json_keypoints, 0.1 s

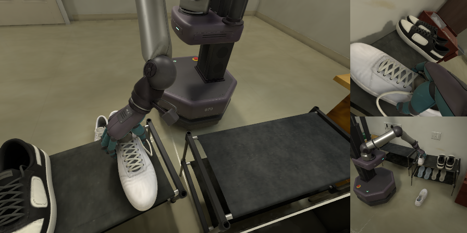R 422 532 412, 0 0 -100, 97 26 0, 67, tips 16 8 125, 21 90 126, 4 90 125, -13 89 122, -28 92 108. Camera 379 800 825, -22 -63 -74, -96 26 5
{"arm": {"points": [422.0, 532.0, 532.1, 379.5, 520.9, 412.2, 463.9, 543.8, 412.1], "thumb": [16.1, 7.5, 125.1], "index": [21.1, 89.9, 125.5], "middle": [3.9, 90.0, 125.1], "ring": [-12.5, 89.1, 121.8], "little": [-27.5, 92.1, 108.2]}}

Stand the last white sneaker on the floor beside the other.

{"arm": {"points": [420.4, 531.7, 534.0, 385.3, 522.7, 414.0, 455.3, 541.7, 414.0], "thumb": [16.4, 36.7, 121.1], "index": [20.8, 72.9, 124.9], "middle": [4.0, 81.2, 124.3], "ring": [-11.9, 83.8, 121.7], "little": [-27.5, 90.4, 109.1]}}
